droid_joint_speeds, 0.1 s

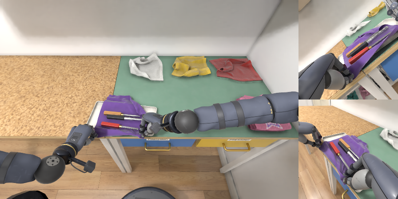R joints 78 31 -113 118 -150 34 -87, 378 57 846, -27 38 -88, 82 57 0, 0, tips 14 40 125, 21 50 125, 4 48 126, -13 47 122, -28 49 109. L joints 59 76 -123 136 -36 -63 112, 363 265 814, 36 -3 -93, -93 8 -36, 0, tips 13 -45 124, 21 -50 125, 3 -48 125, -13 -47 122, -28 -49 109. Torso joints 696. Base. Head 5 52. Camera 125 7 1400, 61 5 -79, 9 -100 0

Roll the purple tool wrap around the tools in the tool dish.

[0.00, 0.00, 0.00, 0.00, 0.00, 0.00, 0.00, 1.00, 0.000, 0.000, 0.000, 0.000, 0.000, 0.000, 0.000, 0.000, 0.000, 0.000, 0.000, 0.000, 0.000, 0.000, 0.000, -0.03, 0.05, 0.00, 0.05, -0.13, -0.01, 0.06, 1.00, -0.010, 0.140, 0.040, 0.005, -0.101, 0.025, -0.004, -0.092, 0.021, -0.005, -0.067, 0.005, -0.005, -0.086, 0.005, 0.000, 0.000, 0.000, 0.00, 0.00, 0.00]
